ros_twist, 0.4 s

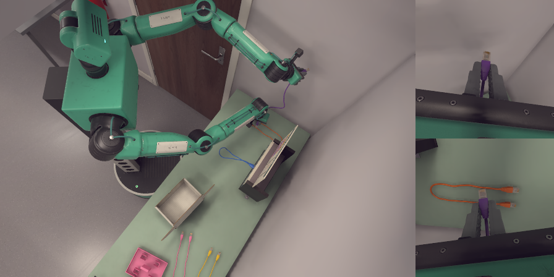R 778 4 139, 20 1 -98, -84 52 -17, 13. L 900 74 521, 81 31 -50, 36 -93 0, 13. Base. Camera 390 -557 1396, 6 35 -93, 100 -7 4

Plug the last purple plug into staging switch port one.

right_twist: {linear: {x: -0.032, y: -0.065, z: 0.009}, angular: {x: -0.72, y: 0.00, z: 0.72}}
right_gripper: {position: 0.000}
left_twist: {linear: {x: -0.003, y: -0.002, z: -0.003}, angular: {x: 0.00, y: 0.00, z: -0.02}}
left_gripper: {position: 0.000}
cmd_vel: {linear: {x: 0.000, y: 0.000}, angular: {z: 0.000}}
